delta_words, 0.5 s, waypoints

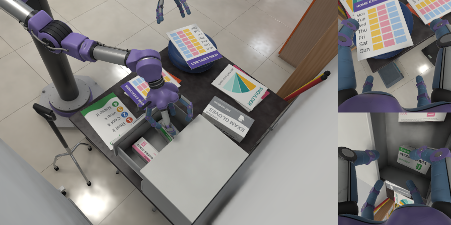R 107 929 494, 40 84 -37, 4 39 92, 101, tips 0 -60 178, 60 0 179, 0 60 179, -60 0 179. L 126 1052 1254, 31 67 -68, -62 -40 -67, 195, tips 0 110 179, 110 0 179, 0 -110 179, -110 0 179. Camera 1949, 9 86 50, 100 -10 0

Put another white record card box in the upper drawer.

R left 18 up 92 away 18 tipnear 4 tipright 5 open 1t500500500i500500500m500500500r499500500 L right 0
